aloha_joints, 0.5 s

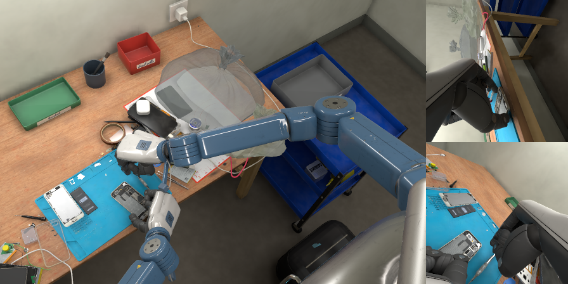R joints 58 22 -84 93 24 -49 53, 760 107 59, 15 11 -98, 83 53 19, 0, tips 30 63 114, 25 67 176, 9 62 106, -14 57 94, -31 55 85. L joints 30 49 -72 118 -7 -42 1, 639 126 19, 72 19 -66, -26 96 -1, 38, tips 20 -24 176, 21 -105 178, 9 -62 94, -14 -59 84, -30 -58 76. Torso joints 418. Camera 178 408 1323, 35 -40 -85, -59 -79 13
[0.528, 0.847, -1.257, 2.067, -0.123, -0.730, 0.020, 0.28, 0.020, -0.024, 0.176, 0.021, -0.105, 0.178, 0.009, -0.062, 0.094, -0.014, -0.059, 0.084, -0.030, -0.058, 0.076, 1.019, 0.387, -1.471, 1.615, 0.423, -0.858, 0.932, 0.00, 0.030, 0.063, 0.114, 0.025, 0.067, 0.176, 0.009, 0.062, 0.106, -0.014, 0.057, 0.094, -0.031, 0.055, 0.085, 0.418]

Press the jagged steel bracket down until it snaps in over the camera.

[0.526, 0.846, -1.258, 2.063, -0.122, -0.726, 0.022, 0.17, 0.023, -0.030, 0.176, 0.022, -0.099, 0.177, 0.009, -0.062, 0.094, -0.015, -0.059, 0.084, -0.030, -0.058, 0.076, 0.982, 0.471, -1.491, 1.602, 0.400, -0.447, 0.793, 0.00, 0.030, 0.063, 0.113, 0.025, 0.068, 0.176, 0.009, 0.062, 0.105, -0.014, 0.057, 0.094, -0.031, 0.055, 0.085, 0.418]
